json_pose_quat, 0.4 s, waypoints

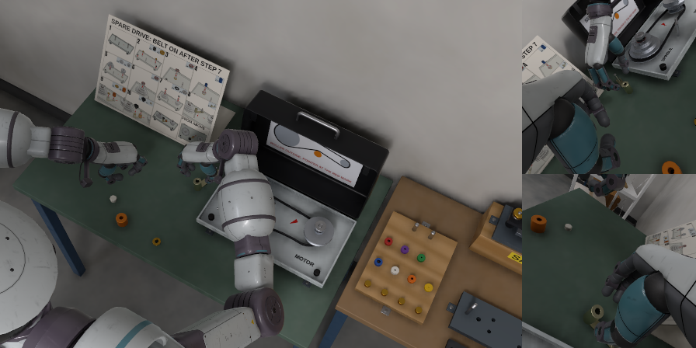R 664 51 874, -1 0 -100, -1 100 0, 42, tips 21 26 154, 33 89 155, 9 89 154. L 520 198 955, 0 0 -100, -87 50 0, 4, tips 24 -41 133, 27 -76 135, 9 -55 92. Base. Camera -102 -485 2537, 45 20 -87, 48 -88 5
{"right": {"position": [0.664, 0.051, 0.874], "rotation": [0.004, 0.004, -1.000, 0.002], "gripper": 0.042, "thumb": [0.021, 0.026, 0.154], "index": [0.033, 0.089, 0.155], "middle": [0.009, 0.089, 0.154]}, "left": {"position": [0.520, 0.198, 0.955], "rotation": [0.001, 0.500, -0.866, -0.002], "gripper": 0.004, "thumb": [0.024, -0.041, 0.133], "index": [0.027, -0.076, 0.135], "middle": [0.009, -0.055, 0.092]}, "base": [0.000, 0.000, 0.000]}

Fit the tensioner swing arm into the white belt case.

{"right": {"position": [0.654, 0.054, 0.836], "rotation": [0.003, 0.004, -1.000, 0.001], "gripper": 0.043, "thumb": [0.022, 0.026, 0.154], "middle": [0.009, 0.089, 0.155]}, "left": {"position": [0.520, 0.198, 0.956]}}
